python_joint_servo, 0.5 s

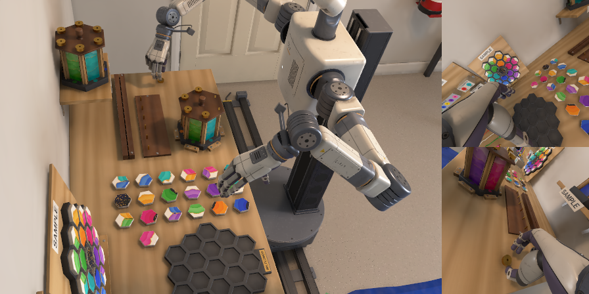R joints 98 63 -112 98 116 -43 -40, 544 -267 43, 0 0 -100, 48 88 0, 36, tips 15 21 124, 23 73 125, 6 72 125, -10 40 66, -21 39 59. L joints 89 93 -53 105 92 -89 13, 429 499 308, 0 0 -100, -100 0 0, 96, tips 15 12 123, 21 -106 124, 4 -106 125, -13 -107 122, -28 -104 102. Torso joints 624. Base. Camera 723 1140 1197, -22 -64 -74, -97 21 11
right.servo_j([1.714, 1.107, -1.959, 1.710, 2.017, -0.759, -0.704])
right.gripper.move(0.036)
right.move_thumb(0.015, 0.021, 0.124)
right.move_index(0.023, 0.073, 0.125)
right.move_middle(0.006, 0.072, 0.125)
right.move_ring(-0.010, 0.040, 0.066)
right.move_little(-0.021, 0.039, 0.059)
left.servo_j([1.551, 1.621, -0.917, 1.834, 1.599, -1.552, 0.223])
left.gripper.move(0.096)
left.move_thumb(0.015, 0.012, 0.123)
left.move_index(0.021, -0.106, 0.124)
left.move_middle(0.004, -0.106, 0.125)
left.move_ring(-0.013, -0.107, 0.122)
left.move_little(-0.028, -0.104, 0.102)
torso.move(0.624)
base.move(0.000, 0.000, 0.000)

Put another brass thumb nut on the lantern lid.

right.servo_j([1.679, 1.101, -1.960, 1.704, 2.009, -0.728, -0.716])
right.move_thumb(0.015, 0.020, 0.124)
right.move_ring(-0.010, 0.040, 0.065)
